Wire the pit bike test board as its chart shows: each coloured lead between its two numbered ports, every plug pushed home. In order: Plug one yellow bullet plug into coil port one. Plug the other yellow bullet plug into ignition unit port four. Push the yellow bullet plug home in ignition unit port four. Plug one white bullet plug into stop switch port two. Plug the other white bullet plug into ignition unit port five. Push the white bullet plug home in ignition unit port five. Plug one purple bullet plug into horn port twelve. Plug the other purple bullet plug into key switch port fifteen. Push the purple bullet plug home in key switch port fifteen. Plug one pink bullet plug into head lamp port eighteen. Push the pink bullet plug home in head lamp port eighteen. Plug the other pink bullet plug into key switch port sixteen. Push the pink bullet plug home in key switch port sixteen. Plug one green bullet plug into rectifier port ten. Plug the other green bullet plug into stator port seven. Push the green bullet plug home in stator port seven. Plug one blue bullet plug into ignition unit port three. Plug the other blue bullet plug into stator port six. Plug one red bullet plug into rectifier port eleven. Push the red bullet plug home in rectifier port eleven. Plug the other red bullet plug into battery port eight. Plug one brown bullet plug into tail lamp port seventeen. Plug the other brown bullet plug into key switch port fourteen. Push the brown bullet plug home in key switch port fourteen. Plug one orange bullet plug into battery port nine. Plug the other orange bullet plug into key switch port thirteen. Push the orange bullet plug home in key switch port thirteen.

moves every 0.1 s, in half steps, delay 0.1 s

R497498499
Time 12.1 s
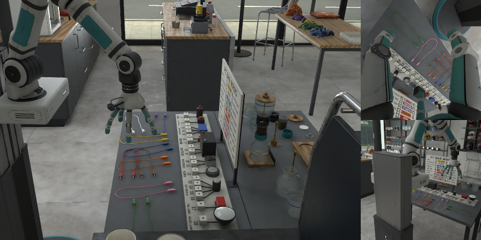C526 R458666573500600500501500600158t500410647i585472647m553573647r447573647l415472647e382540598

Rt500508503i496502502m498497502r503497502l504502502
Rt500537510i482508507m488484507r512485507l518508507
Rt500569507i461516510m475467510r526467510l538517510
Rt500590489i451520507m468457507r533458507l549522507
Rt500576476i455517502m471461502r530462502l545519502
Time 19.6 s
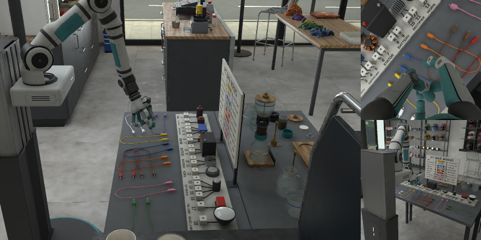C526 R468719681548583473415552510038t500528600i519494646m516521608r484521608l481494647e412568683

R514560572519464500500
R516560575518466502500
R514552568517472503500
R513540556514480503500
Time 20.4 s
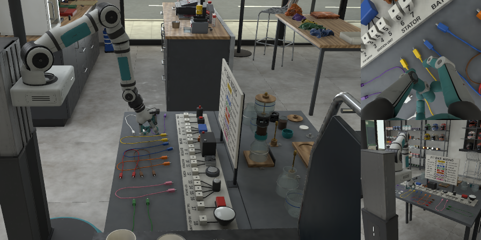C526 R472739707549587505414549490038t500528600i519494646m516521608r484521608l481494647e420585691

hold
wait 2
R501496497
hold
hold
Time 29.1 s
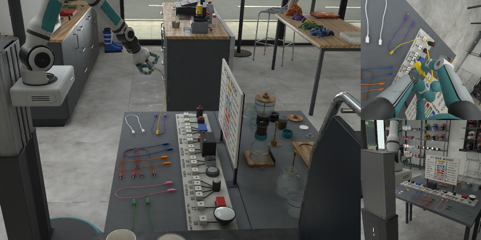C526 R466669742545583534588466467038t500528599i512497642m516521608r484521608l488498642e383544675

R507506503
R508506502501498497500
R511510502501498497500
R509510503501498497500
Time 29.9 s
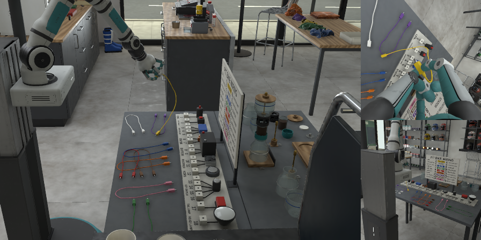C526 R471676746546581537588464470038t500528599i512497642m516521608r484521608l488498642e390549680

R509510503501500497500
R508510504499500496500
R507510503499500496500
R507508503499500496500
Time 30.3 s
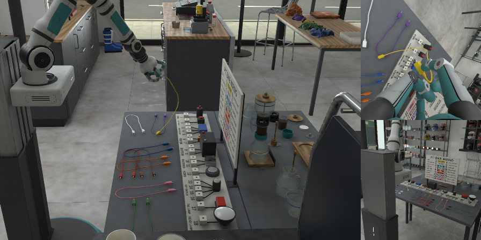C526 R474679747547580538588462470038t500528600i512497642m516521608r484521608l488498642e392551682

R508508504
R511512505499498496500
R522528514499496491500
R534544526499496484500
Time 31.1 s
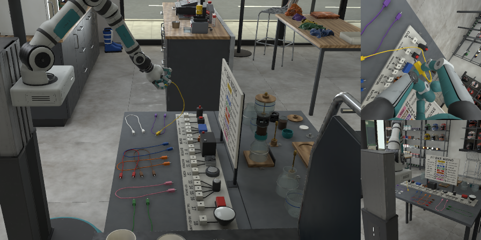C526 R485693756557573537582448475038t500528599i512497642m516521608r484521608l488498642e403565693

R551572545476500468500
R551570545472502468500
R549566542468502470500
R544558538470502477500
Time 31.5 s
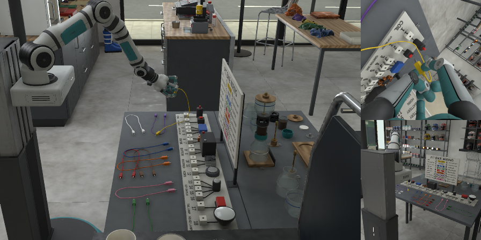C526 R497709766573563525568428485038t500528600i512497642m516521608r484521608l488498642e408587707

R539552534473504482500
R533546531478504486500
R528538525486502490500
R522526519493500493500
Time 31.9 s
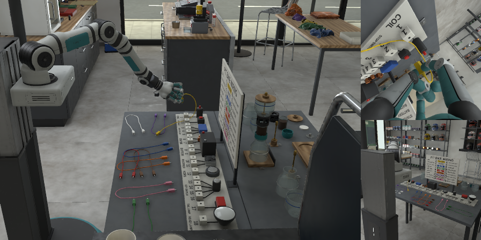C526 R508722774582556510556417501038t500528599i512497642m516521608r484521608l488498642e409615715

R512514511497498495500
R505506504
hold
hold
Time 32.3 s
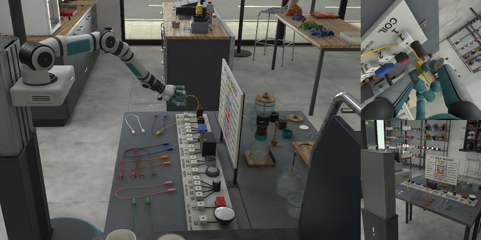C526 R511726777584554509554416504038t500528600i512497642m516521608r484521608l488498642e409621716

hold
hold
R502518499502500499500
R507540500
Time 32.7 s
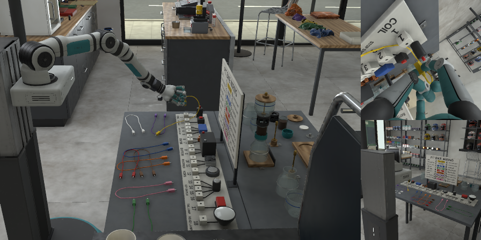C526 R511726777584554509554416504038t500528599i512497642m516521608r484521608l488498642e410621716

R505546497502500499500
R501532497
R496522498
R496518498
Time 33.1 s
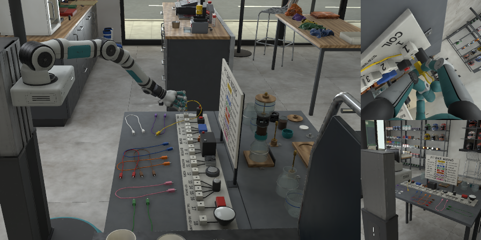C526 R512735777584553509553415503038t500528600i512497642m516521608r484521608l488498642e410631715

R498514497
R498512497
R499510498
R498512497
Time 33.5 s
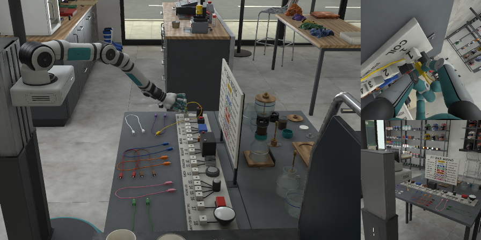C526 R512738777584553509553415502038t500528599i512498642m516521608r484521608l488499642e409636714

hold
R498506497
hold
hold
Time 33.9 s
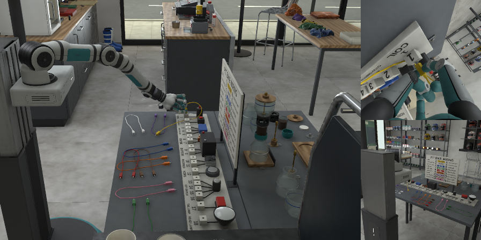C526 R512739777584553510553415502038t500528600i512500641m516521608r484521608l489501641e409637714

hold
R497504495
R496504493500498500500
R497506492500486500500
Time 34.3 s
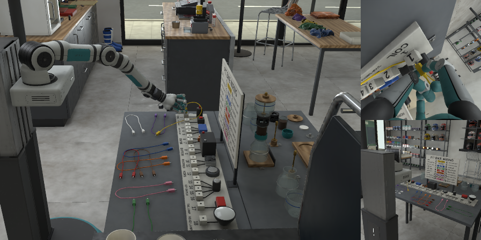C526 R512739777584553510553415502038t500528599i512500641m516521608r484521608l489501641e409638714

R501510490500474500500
R499512488500468500500
R499512488499466503500
R501512490499464503500
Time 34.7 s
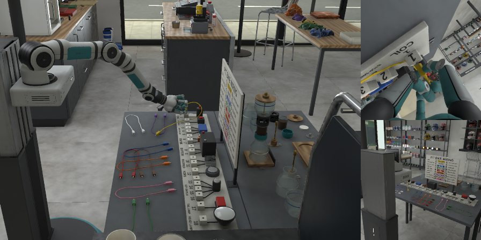C526 R512740777582552526550415512038t500528599i513501641m516521608r484521608l489502641e412632712

R501510490498464501500
R499510488498466501500
R498512489499468503500
R497512492499486503500
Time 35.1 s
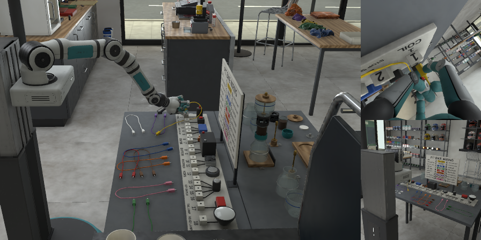C526 R512740776573552545546415525038t500528600i513502641m516521608r484521608l489502641e418628707

R495512496499508503500
R494510502501522502500
R494510502500530500500
R494508502498534501500
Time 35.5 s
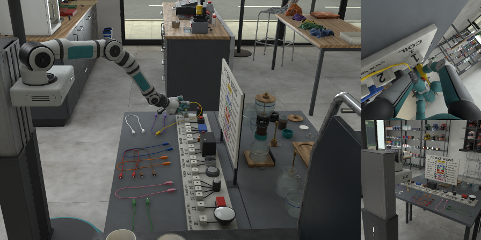C526 R512741776575552540548415521038t500528599i513502641m516521608r484521608l489503641e418629707

R496508501498534501500
R496508501498536501500
R496508501498538501500
R496512501499530503500
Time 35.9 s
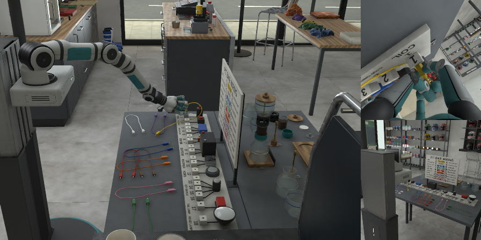C526 R512741777584552516552415506038t500528600i512501640m516521608r484521608l488503642e410637713

R495514496501510502500
R497510492500492500500
R499504491498480501500
R498498489498476501500
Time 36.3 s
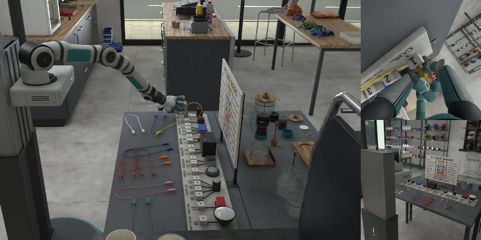C526 R512742777584552516552415506038t500528599i511501640m516521608r484521608l487505641e410638713

R499496491498474501500
R497496492501478502500
hold
hold
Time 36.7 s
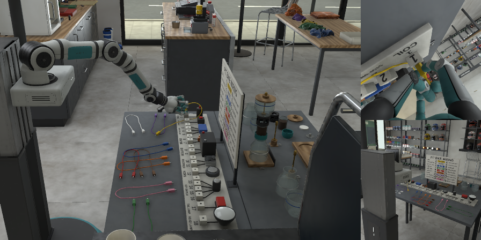C526 R512741776580553530551415515038t500528600i513499642m516521608r484521608l489501642e414631711

hold
Ri505497500l495497500
Rl495496500
Ri505496500l495495500
Ri506497500l495497500
